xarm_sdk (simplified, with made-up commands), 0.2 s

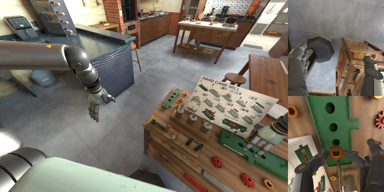R 457 -536 106, 0 2 -100, -87 49 1, 29, tips 0 -24 145, 23 77 145, 0 23 146, -23 77 145. L 413 314 223, 0 -1 -100, 94 -35 1, 126, tips 0 76 145, 23 -74 147, 0 -74 147, -23 -74 147. Base. Camera 133 17 677, 68 15 -72, 22 -98 0
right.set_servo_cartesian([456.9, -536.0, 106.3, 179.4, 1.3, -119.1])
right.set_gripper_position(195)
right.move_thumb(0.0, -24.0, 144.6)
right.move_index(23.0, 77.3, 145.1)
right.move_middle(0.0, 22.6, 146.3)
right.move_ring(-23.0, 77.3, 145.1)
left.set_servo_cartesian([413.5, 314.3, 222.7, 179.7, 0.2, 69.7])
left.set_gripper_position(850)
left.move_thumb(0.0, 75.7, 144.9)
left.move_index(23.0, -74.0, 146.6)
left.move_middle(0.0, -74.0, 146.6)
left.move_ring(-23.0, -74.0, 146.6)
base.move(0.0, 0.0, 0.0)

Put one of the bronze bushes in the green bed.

right.set_servo_cartesian([456.4, -534.8, 90.8, 179.4, 1.3, -119.2])
right.set_gripper_position(97)
right.move_thumb(0.0, -8.3, 139.0)
right.move_index(23.0, 77.4, 145.0)
right.move_middle(0.0, -1.6, 136.8)
right.move_ring(-23.0, 77.4, 145.0)
left.set_servo_cartesian([413.3, 314.4, 222.7, 179.6, 0.3, 69.7])
